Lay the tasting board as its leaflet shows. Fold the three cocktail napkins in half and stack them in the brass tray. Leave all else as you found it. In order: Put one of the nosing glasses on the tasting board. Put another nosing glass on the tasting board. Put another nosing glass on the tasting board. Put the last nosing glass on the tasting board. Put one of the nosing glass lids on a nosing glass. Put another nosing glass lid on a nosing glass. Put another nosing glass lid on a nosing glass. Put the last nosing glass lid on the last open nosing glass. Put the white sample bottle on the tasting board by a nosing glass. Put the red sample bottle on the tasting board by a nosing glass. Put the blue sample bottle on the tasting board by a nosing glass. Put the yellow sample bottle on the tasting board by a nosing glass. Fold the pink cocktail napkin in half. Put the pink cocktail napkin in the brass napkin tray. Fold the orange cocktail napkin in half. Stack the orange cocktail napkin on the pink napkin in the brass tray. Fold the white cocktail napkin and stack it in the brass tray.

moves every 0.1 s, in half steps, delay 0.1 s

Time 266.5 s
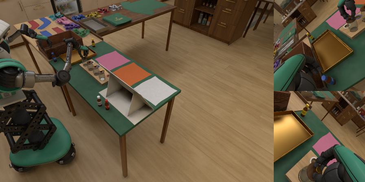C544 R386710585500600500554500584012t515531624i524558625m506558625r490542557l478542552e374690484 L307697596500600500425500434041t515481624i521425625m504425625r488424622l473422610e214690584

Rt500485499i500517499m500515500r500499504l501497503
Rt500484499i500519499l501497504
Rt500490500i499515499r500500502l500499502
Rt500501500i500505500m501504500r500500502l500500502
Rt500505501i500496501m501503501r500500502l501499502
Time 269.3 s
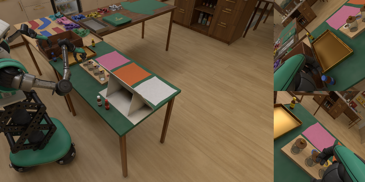C544 R388699550500600500567500574040t515519625i524574626m507574625r490540566l479539559e383695457 L307697597500600500425500434041t515481624i521425625m504425625r488424622l473422610e214689584

R506500394497514501500e508504409
R511500394497514501500
R517500395497514501500
R525500397500512500500
R536500402500512500500
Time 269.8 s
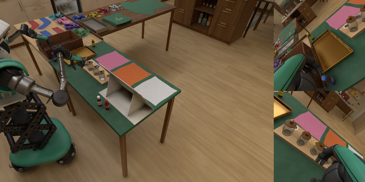C544 R391699524500600500575500566040t515519625i524574626m507574625r490540566l479539559e384695432 L307697596500600500425500434041t515481624i521425625m504425625r488424622l473422610e214690584

R548500405497512501500
R558500412497512501500
R565502416498510499500
R568502419500510500500
R568500419500512500500
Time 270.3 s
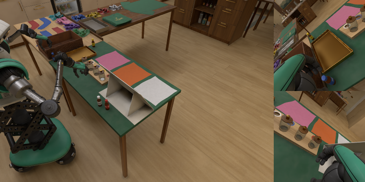C544 R405699501500600500581500558040t515519625i524574626m507574625r490540566l479539559e378686408 L307697596500600500425500434041t515481624i521425625m504425625r488424622l473422610e214690584

R569500420498512499500
R569502420498510499500
R569502420498510499500
R568502419500512500500
R565508425498512499500
